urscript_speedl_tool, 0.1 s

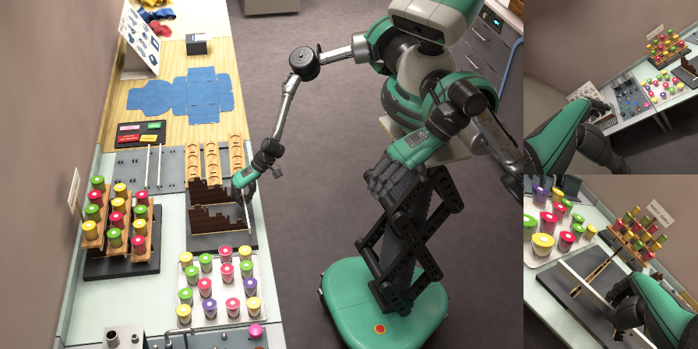R -89 1220 1352, -4 100 0, -95 -3 -32, 1, tips 15 37 124, 22 55 126, 4 52 125, -13 51 122, -28 51 109. L 271 722 854, 0 100 0, 97 0 26, 96, tips 15 12 123, 21 -106 124, 4 -106 125, -13 -107 122, -28 -104 102. Base. Camera 1297, -1 63 78, 100 2 0

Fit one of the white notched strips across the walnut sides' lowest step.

speedl(in_tool([-0.001, 0.001, 0.021, -0.03, 0.04, 0.11]), a=5) # right
rq_move(255) # right
set_thumb([0.000, 0.000, 0.000]) # right
set_index([0.000, 0.000, 0.000]) # right
set_middle([0.000, 0.000, 0.000]) # right
set_ring([0.000, 0.000, 0.000]) # right
set_little([0.000, 0.000, 0.000]) # right
speedl(in_tool([0.000, 0.000, 0.000, 0.00, 0.00, 0.00]), a=5) # left
rq_move(0) # left
set_thumb([0.000, 0.000, 0.000]) # left
set_index([0.000, 0.000, 0.000]) # left
set_middle([0.000, 0.000, 0.000]) # left
set_ring([0.000, 0.000, 0.000]) # left
set_little([0.000, 0.000, 0.000]) # left
set_base([0.000, 0.000, 0.00])
